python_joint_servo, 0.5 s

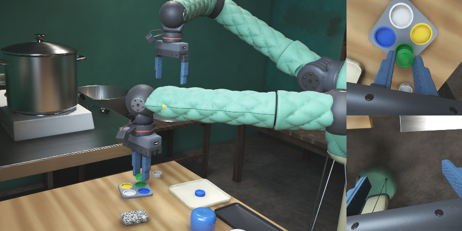R joints -10 118 17 112 117 -84 28, 620 -521 253, 0 0 -100, 0 -100 0, 110. L joints 92 -16 -93 40 94 -88 57, 893 -350 40, 0 0 -100, 0 -100 0, 27. Torso joints 547. Camera 1543 401 507, -69 -67 -29, -71 71 4
right.servo_j([-0.180, 2.056, 0.302, 1.958, 2.041, -1.475, 0.484])
right.gripper.move(0.110)
left.servo_j([1.608, -0.286, -1.626, 0.706, 1.639, -1.543, 0.992])
left.gripper.move(0.027)
torso.move(0.547)

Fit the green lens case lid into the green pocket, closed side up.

left.servo_j([1.589, -0.284, -1.629, 0.712, 1.626, -1.531, 0.996])
left.gripper.move(0.022)
